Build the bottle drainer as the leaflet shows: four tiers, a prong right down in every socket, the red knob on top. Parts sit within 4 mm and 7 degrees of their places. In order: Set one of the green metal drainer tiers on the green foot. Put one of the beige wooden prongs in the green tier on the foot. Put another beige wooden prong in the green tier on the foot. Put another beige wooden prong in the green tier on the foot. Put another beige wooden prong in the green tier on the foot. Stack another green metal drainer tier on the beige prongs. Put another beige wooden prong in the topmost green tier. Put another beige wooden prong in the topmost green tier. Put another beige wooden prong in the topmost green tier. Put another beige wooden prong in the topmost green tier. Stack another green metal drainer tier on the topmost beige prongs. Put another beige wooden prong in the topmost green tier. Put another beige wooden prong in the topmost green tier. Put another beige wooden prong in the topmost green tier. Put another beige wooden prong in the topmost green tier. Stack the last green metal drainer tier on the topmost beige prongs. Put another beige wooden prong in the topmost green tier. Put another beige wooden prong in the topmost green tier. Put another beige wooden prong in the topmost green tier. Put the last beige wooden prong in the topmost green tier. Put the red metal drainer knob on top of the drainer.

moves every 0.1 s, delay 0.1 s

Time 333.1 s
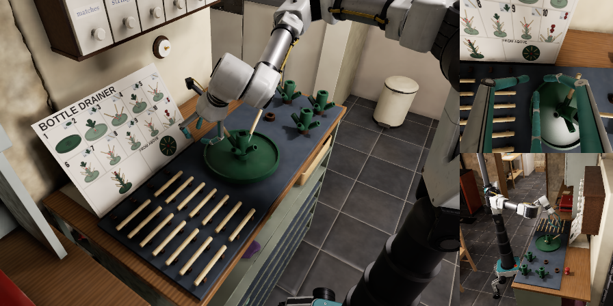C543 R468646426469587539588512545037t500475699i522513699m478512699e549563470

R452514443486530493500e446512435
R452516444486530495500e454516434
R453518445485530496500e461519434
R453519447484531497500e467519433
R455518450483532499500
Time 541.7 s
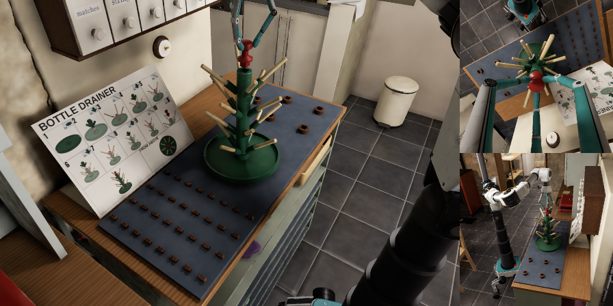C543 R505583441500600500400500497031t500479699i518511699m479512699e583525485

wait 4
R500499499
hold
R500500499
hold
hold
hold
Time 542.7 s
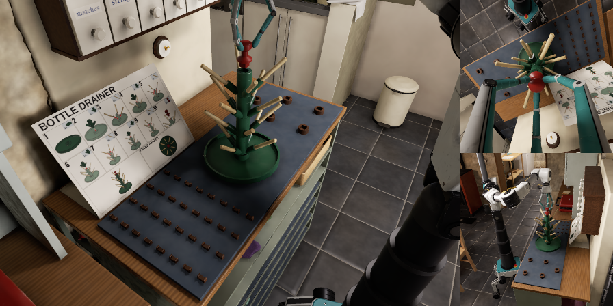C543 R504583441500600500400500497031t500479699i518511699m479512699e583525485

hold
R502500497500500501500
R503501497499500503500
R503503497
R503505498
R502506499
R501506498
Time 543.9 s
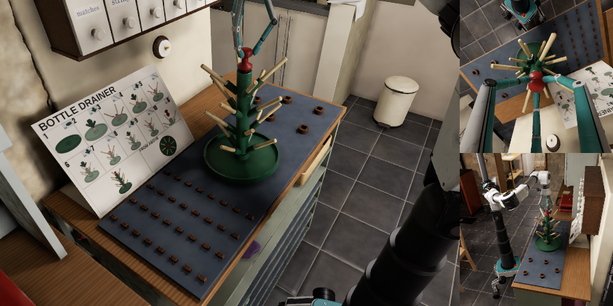C543 R505588441497600499400497497031t500479699i518511699m479512699e585527487

R501505498i479490492
R501504499
R501503499
hold
hold
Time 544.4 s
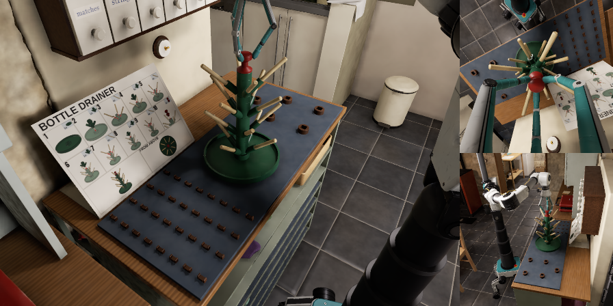C543 R505590441497600499400497497031t500479699i518512699m479512699e585528487

R501499498
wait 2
Rt500507499i489495497m511494497
Rt500499500i500500501m500500501
Ri501500500m499500500
Rt500499500i501501500m499501500
Rt500498500i501501499m499501499
Rt500497500i502501500m498501500
Rt500492500i507504500m494503500
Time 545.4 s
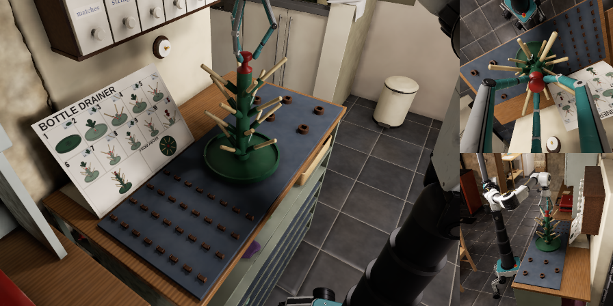C543 R505590441497600499400497497037t500476699i520513699m477514699e585529487

R501499498t500492500i507503500
Rm497502500
hold
R501497498i501500500
R501492498
R502485498
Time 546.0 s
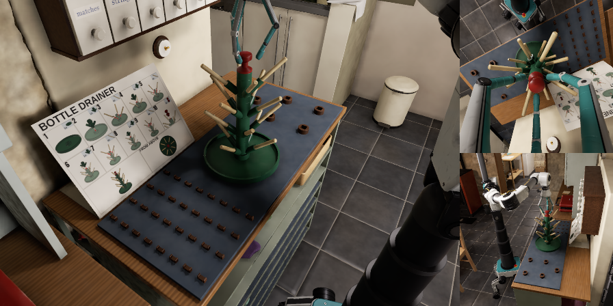C543 R505590441497600499400497497052t500468699i528516699m472517699e585529487

R504476497
R510470492
R519465486e509488499
R527467481
R531472478
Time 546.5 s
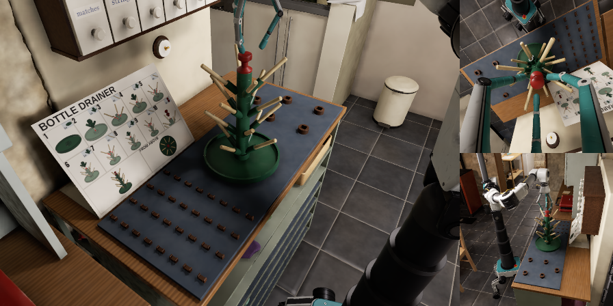C543 R507582439497600499400497497052t500468699i528516699m472517699e586526486

R530480479
R525487482
R518492487
R511495491
R507496495
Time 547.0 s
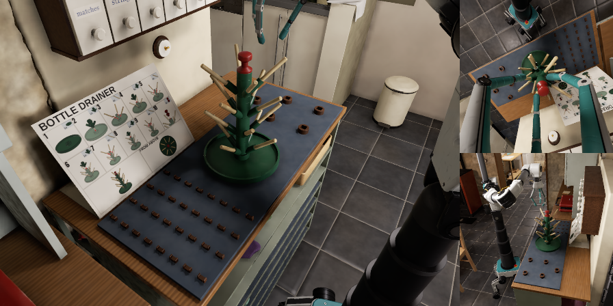C543 R518574432497600499400497497052t500468699i528516699m472517699e590523486

hold
R502498498
hold
hold
hold
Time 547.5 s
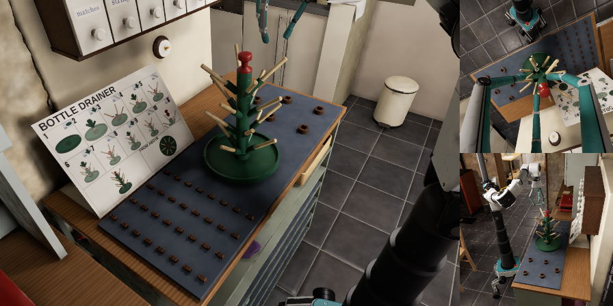C543 R519573431497600499400497497052t500468699i528516699m472517699e591522487

hold
hold
hold
hold
hold
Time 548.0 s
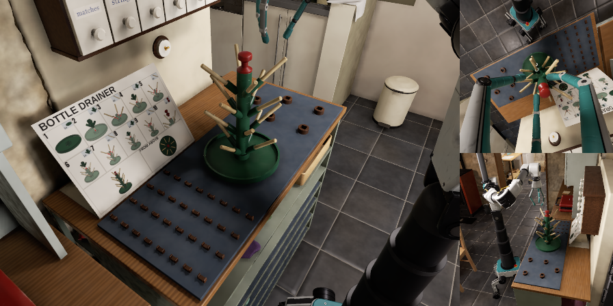C543 R519573431497600499400497497052t500468699i528516699m472517699e591522486

done
